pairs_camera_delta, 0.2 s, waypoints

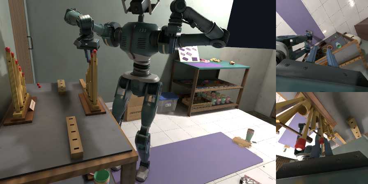R -265 -178 990, -3 77 64, -99 -10 8, 15. L 173 -210 909, -8 94 34, -40 28 -87, 31. Base. Camera 456, 8 -94 -33

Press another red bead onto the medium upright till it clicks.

R: position x=-1 y=+0 z=+0 grip=+12 | L: position x=-1 y=+0 z=-1 rotation rx=+0.0 ry=+0.0 rz=+0.0 | base forward=+0 left=+0 turn_left=+0.0
